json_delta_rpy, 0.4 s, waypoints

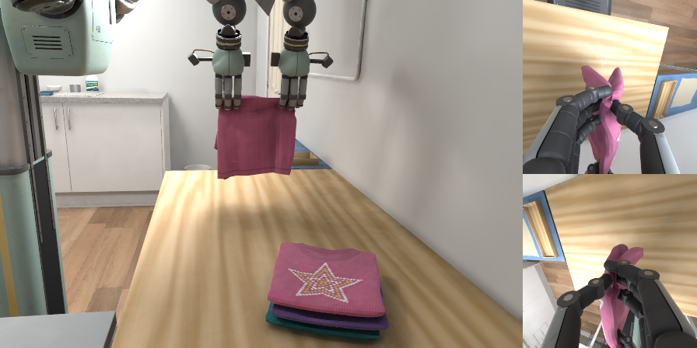R 607 -51 297, 0 35 -94, 0 -94 -35, 2, tips 0 -5 142, 23 1 144, 0 14 147, -23 6 144. L 445 -50 295, 0 35 -94, 0 94 35, 5, tips 0 8 143, 23 -6 144, 0 -14 147, -23 -8 145. Base. Camera 409 -1114 398, 12 96 -27, 99 -11 3

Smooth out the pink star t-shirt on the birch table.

{"right": {"position": {"x": 0.0, "y": 0.2, "z": 0.1}, "grip": 0.00, "thumb": {"thumb_x": 0.0, "thumb_y": 9.8, "thumb_z": -5.1}, "index": {"index_x": 0.0, "index_y": -0.1, "index_z": 0.0}, "middle": {"middle_x": 0.0, "middle_y": -12.0, "middle_z": -4.1}, "ring": {"ring_x": 0.0, "ring_y": -1.7, "ring_z": -0.1}}, "left": {"position": {"x": 0.0, "y": 0.2, "z": 0.2}, "grip": 0.00, "thumb": {"thumb_x": 0.0, "thumb_y": -11.8, "thumb_z": -6.0}, "index": {"index_x": 0.0, "index_y": 2.0, "index_z": -0.8}, "middle": {"middle_x": 0.0, "middle_y": 9.9, "middle_z": -3.1}, "ring": {"ring_x": 0.0, "ring_y": 3.8, "ring_z": -1.2}}, "base": {"forward": 6.2, "left": -15.3, "turn_left": -0.7}}
